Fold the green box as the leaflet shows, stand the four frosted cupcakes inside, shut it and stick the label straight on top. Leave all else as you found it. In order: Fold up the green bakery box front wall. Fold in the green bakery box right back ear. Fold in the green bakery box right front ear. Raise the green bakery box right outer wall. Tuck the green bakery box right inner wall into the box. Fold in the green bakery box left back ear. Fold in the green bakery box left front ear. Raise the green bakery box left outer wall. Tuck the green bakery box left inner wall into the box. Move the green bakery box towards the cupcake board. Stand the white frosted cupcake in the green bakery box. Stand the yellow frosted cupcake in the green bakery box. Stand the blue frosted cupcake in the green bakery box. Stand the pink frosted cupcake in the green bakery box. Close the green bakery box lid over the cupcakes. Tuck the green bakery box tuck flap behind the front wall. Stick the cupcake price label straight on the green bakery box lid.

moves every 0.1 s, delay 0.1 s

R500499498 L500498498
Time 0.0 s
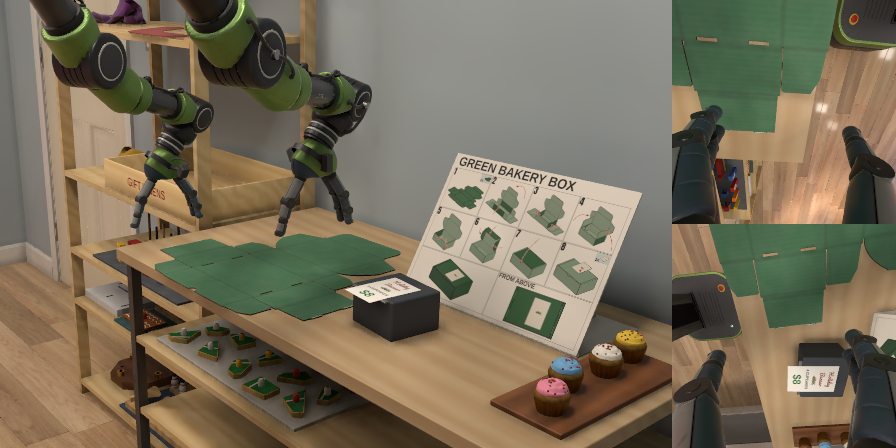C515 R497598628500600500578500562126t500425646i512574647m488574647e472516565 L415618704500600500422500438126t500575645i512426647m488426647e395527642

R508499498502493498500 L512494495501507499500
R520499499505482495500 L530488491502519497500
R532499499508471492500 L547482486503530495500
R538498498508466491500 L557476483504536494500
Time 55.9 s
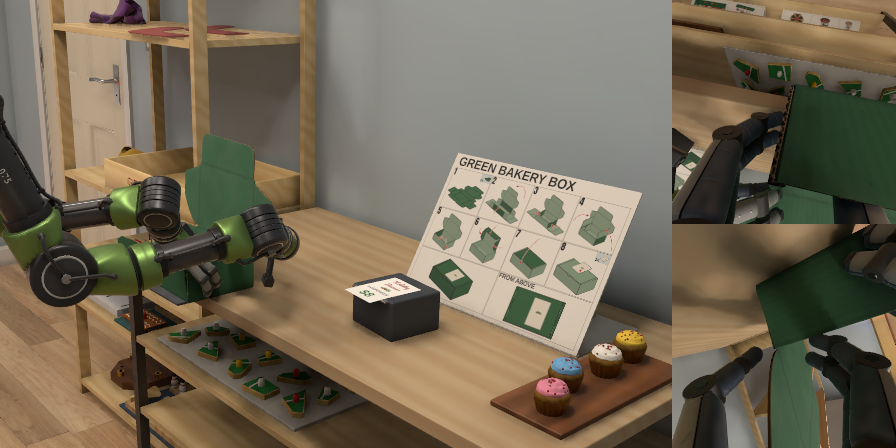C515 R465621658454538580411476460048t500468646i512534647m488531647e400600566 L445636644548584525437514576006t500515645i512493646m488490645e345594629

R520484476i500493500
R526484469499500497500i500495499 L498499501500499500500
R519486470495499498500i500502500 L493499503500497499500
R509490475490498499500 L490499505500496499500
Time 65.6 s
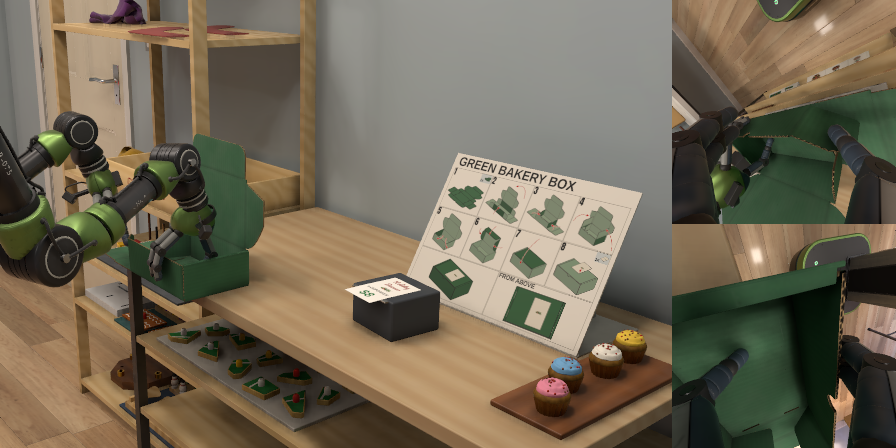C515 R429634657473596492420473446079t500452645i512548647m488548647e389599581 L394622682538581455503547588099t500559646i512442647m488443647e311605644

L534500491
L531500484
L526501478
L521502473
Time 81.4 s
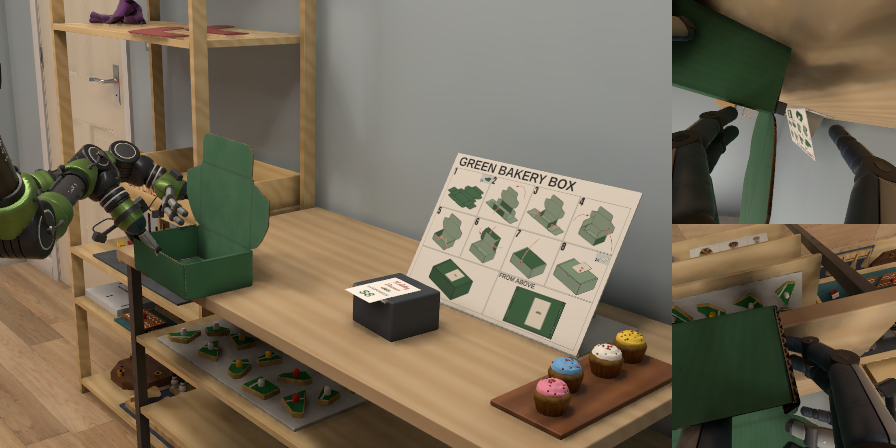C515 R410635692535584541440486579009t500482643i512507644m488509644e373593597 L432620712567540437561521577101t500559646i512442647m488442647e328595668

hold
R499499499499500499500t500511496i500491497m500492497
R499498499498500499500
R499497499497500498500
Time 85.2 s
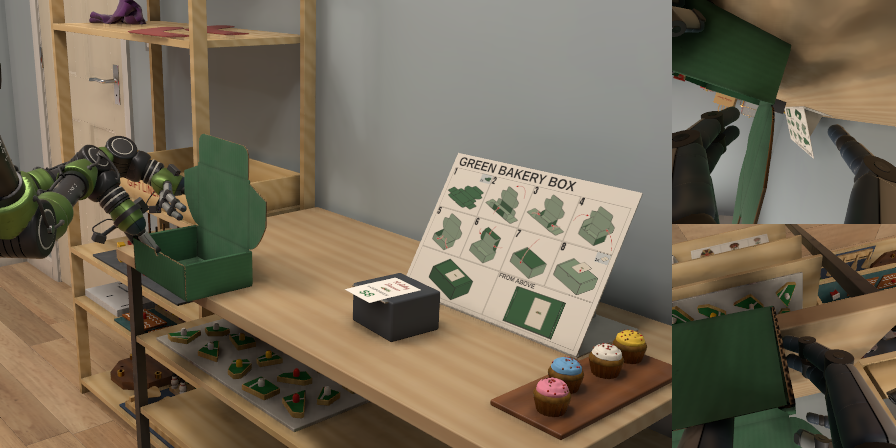C515 R409636692535584541441487579006t500483645i512505646m488508645e373593597 L430617714567540438559521578094t500557646i512446647m488445647e327595668

R500491499t500515494i500488495m500488495 L452478524504498507500t500490500i500511500m500511500
R498484501i500488494 L443476520507497512500t500489500i500511500m500511500
R496475504 L438475516509496515500t500489500i500512500m500511500
R493469510 L437475515509495516500t500489500i500512500m500512500
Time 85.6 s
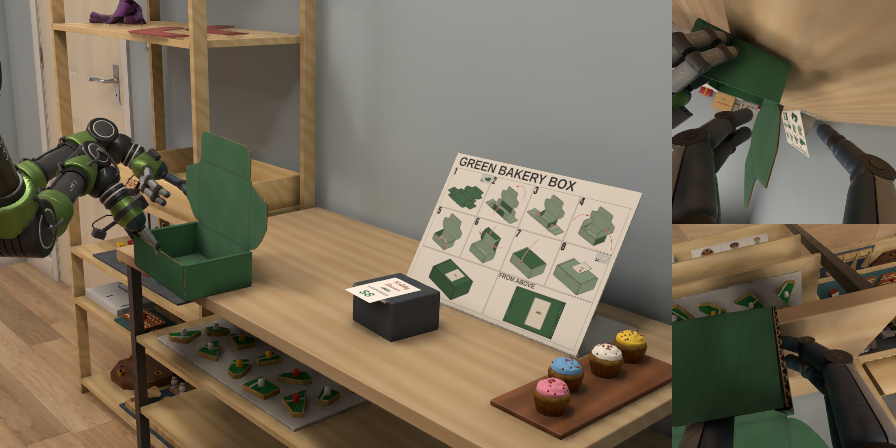C515 R409633692535584541441486579004t500484644i512505646m488506645e373593597 L415610723565548442556521580068t500544646i512460647m488458647e323596670

R489469516500499500500 L436475515509495516500t500489500i500505500m500510500
R485474522t500518492i500486494m500489495 L436475515509495516500t500495500i500505500m500505500
R481481527500498500500t500521490i500485493m500488494 L436475515509496516500t500499499i500502499
R479488530t500523489i500483492m500487493 L437476515509496516500t500494498i500507499m500505499
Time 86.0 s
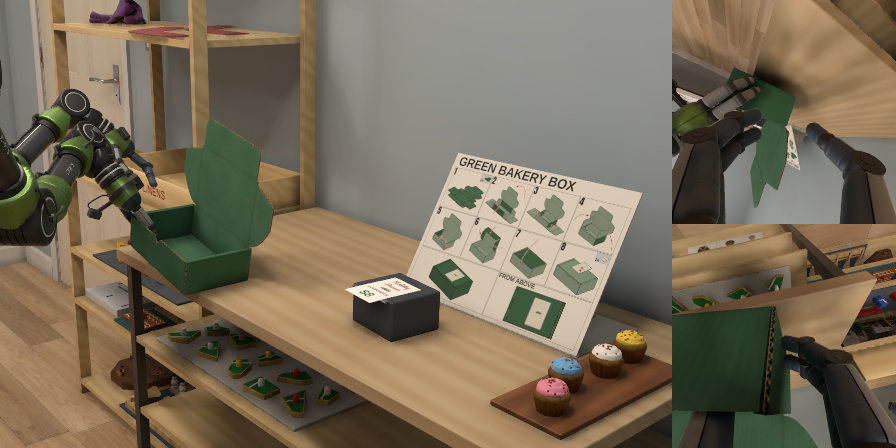C515 R406624698535584541440486579004t500484645i512504645m488505645e373590603 L394603729559565452547521586048t500533646i512468647m488468647e318597669

R478493532500498500500 L437475515509496516500t500499500i500501500m500501500
R478496533 L437475514510495516500t500494499i500503500m500504499
R477497533500498500500 L437475514510495516500t500500501i500498500m500500501
R481498526 L448479512508496514500m500501500
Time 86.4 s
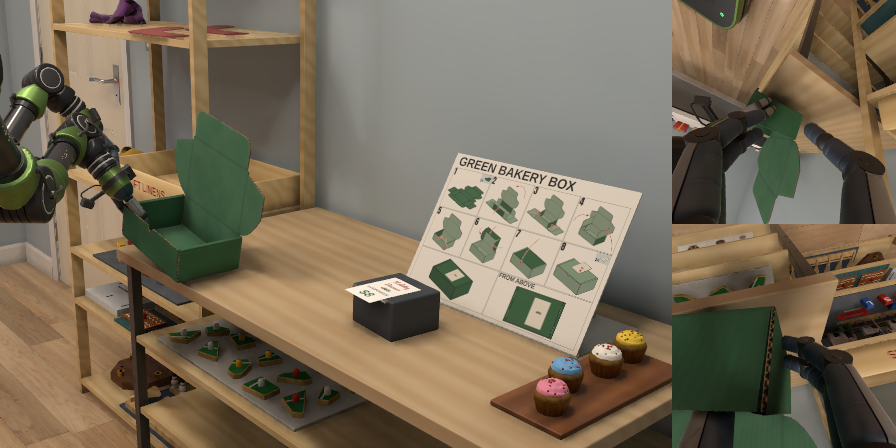C515 R399622709534584541439486578004t500484645i512504645m488505644e370582612 L373596735549579463538519590042t500530645i512472646m488470646e314597672

R488498516 L466486507m500499500
Lt500501500
hold
hold
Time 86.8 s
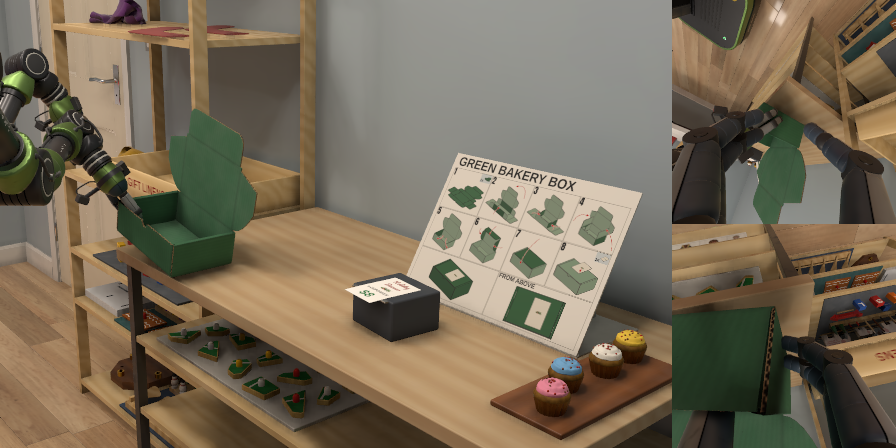C515 R395621715534584542438486577004t500484645i512504645m488505644e368576618 L362592738542585468534517592044t500531646i512470646m488470647e313596675

hold
hold
B502495500
B506487500
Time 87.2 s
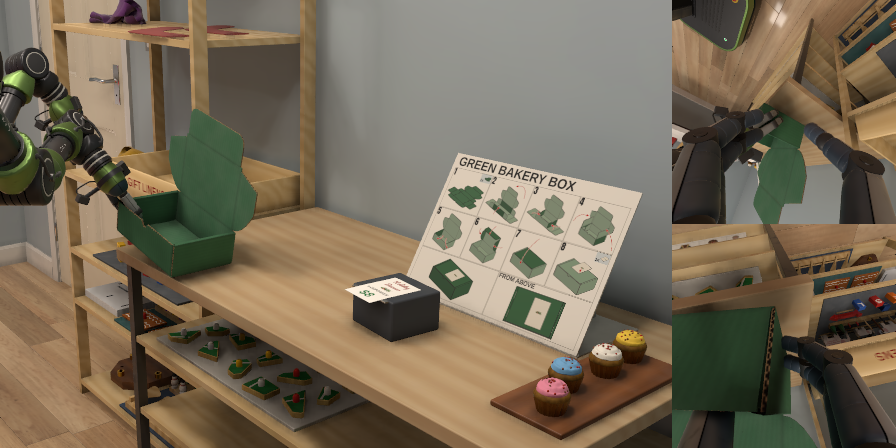C515 R395621715533584542438486577004t500484645i512504645m488505644e368576619 L362591738542585468534518592044t500531646i512470646m488470647e313596675

B511477500
B515468500
B518460500
B521453500
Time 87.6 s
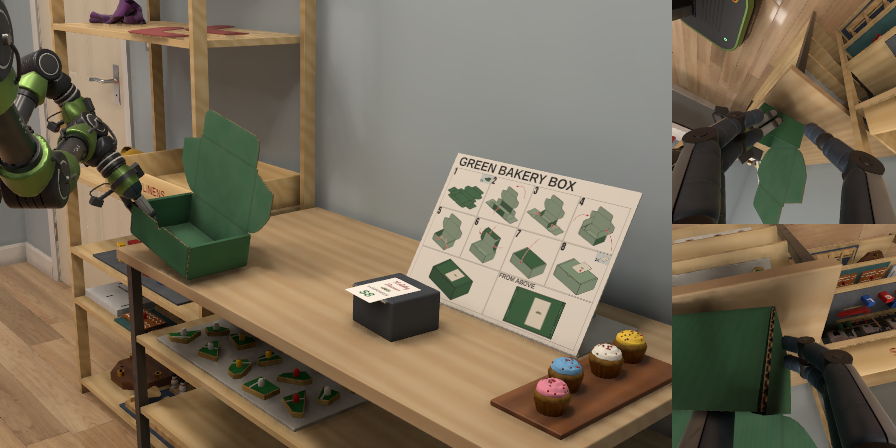C515 R406621710534584542438486577004t500484645i512504645m488505644e377576614 L373592732542585468534518592044t500531646i512470646m488470647e322596671

B524447500
B526443501
B527440501
B528439500
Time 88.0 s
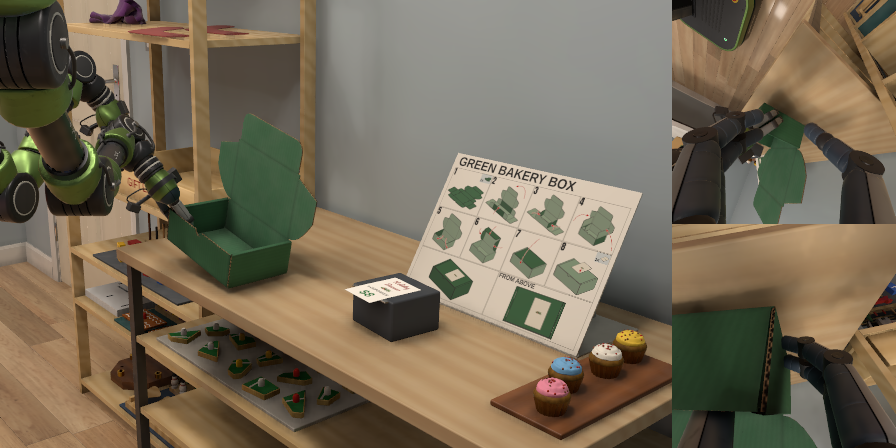C515 R429621699533584542438486577004t500484645i512504645m488505644e399576603 L396591721542585468534518592044t500531646i512470646m488470647e344596660

B528439500
B527440500
B525443500
B523449500
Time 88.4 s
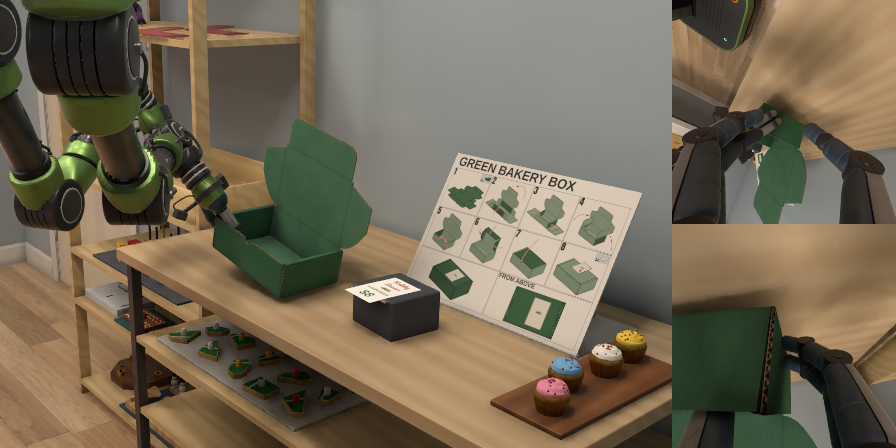C515 R452621687533584542438486577004t500484645i512504645m488505644e425576591 L419592710542585468534518592044t500531646i512470646m488470647e370596648

R498498499500500499500 B521455500
B518462500
R499499499t500523488m500488494 B514470500
R499499499 B509479500
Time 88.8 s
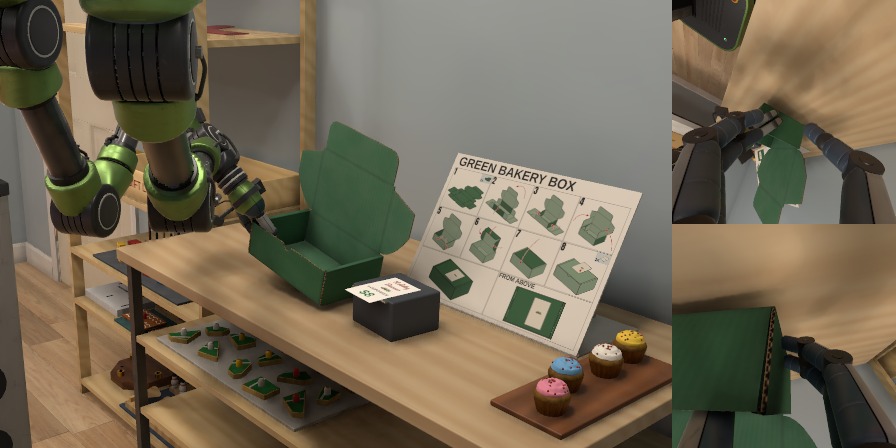C515 R473621677533584542438486577004t500484645i512504645m488505644e445576581 L441591699542585469534518592044t500531646i512470646m488470647e390596638

B505488500
hold
hold
hold
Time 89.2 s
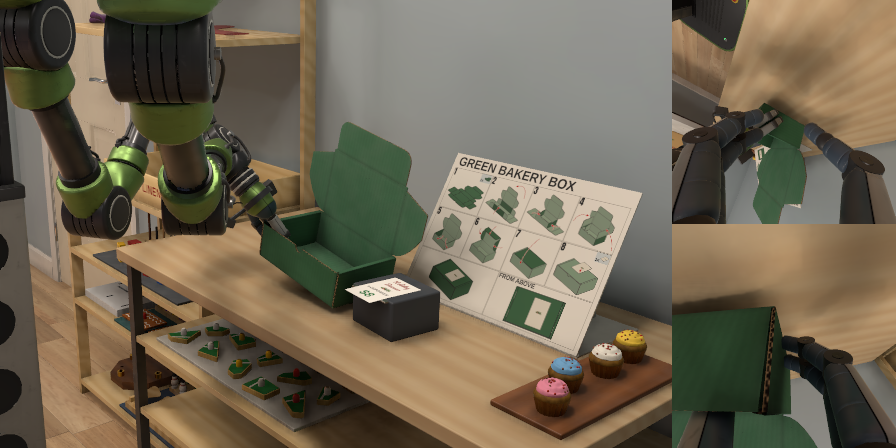C515 R478621675534584542438486577004t500484644i512504645m488505644e451576578 L445591697542585469534517592044t500531646i512470646m488470647e396596635

hold
hold
hold
hold
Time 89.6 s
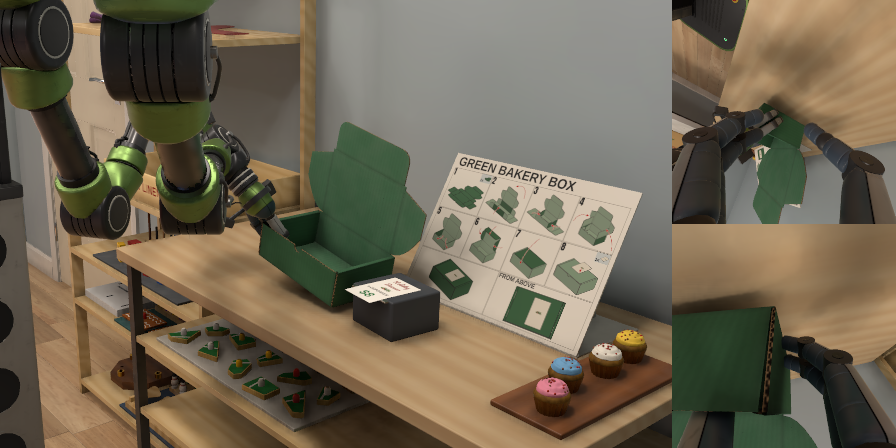C515 R477621675534584542438486577004t500484644i512504645m488505644e451576578 L445591697542585468534518592044t500531646i512470646m488470647e396596635

hold
hold
hold
hold
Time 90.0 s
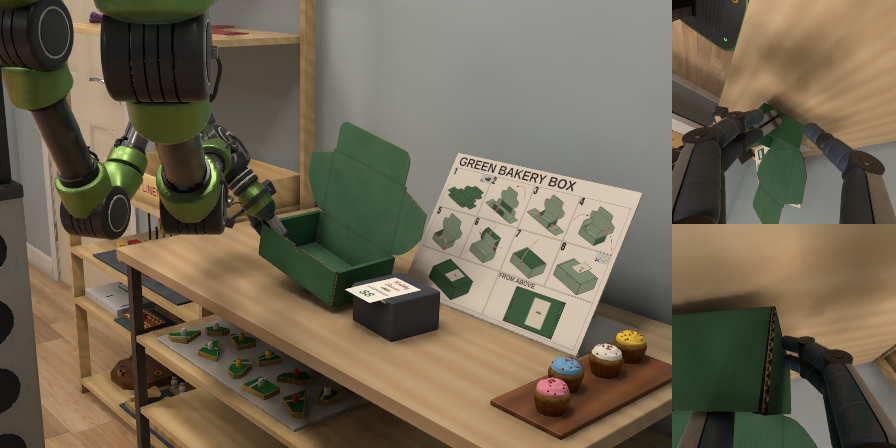C515 R477621675534584542438486577004t500484644i512504645m488505644e451576578 L445591697542585468534518592044t500531646i512470646m488470647e396596635

hold
R508500503
R515501508
R522505512
R522511512
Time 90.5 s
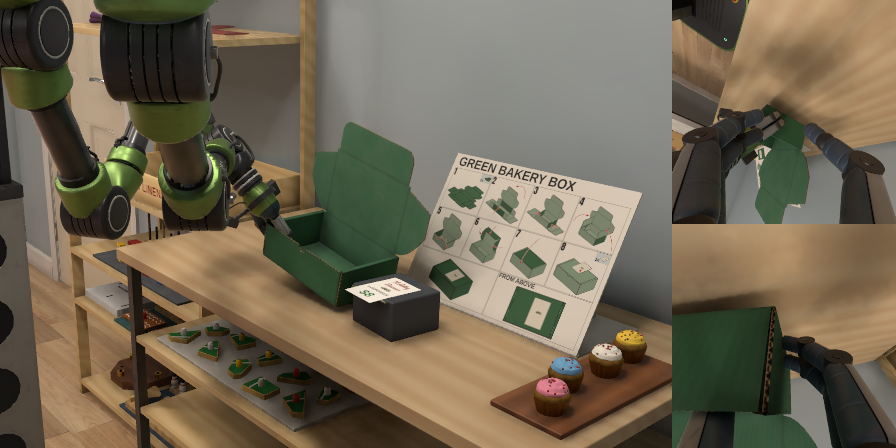C515 R480622677534584542438486577004t500484644i512504645m488505644e452575579 L445591697542585468534518592044t500531646i512470646m488470647e396596635

R517519508
R509525503
R503526500
R500524498
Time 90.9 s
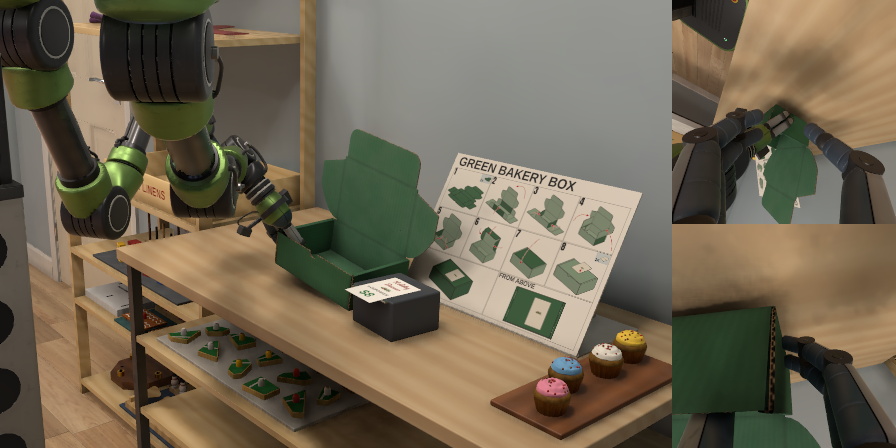C515 R485628680534584542438486577004t500484644i512504645m488505645e454571583 L445592697542585468534518592044t500531646i512470646m488470647e396596635

R500519498
R500516498
hold
R500505498
